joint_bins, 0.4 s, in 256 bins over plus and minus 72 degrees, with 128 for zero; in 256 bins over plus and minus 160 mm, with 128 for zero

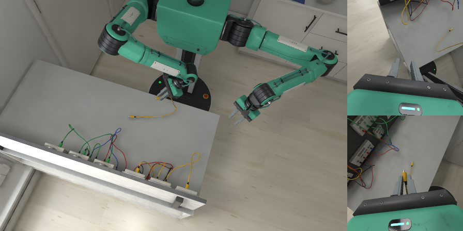R joints 116 1 -114 116 92 -98 162, 450 -31 269, 38 -53 -76, -81 -59 1, 11. L joints 118 82 -108 127 99 -72 11, 475 343 322, 27 -29 -92, -56 -82 9, 31. Torso joints 727. Base. Camera 1031 149 1468, -39 -7 -92, -30 95 6

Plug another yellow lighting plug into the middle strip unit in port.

131 112 138 113 128 127 111 0 128 128 128 128 128 128 128 71 128 128 128 128
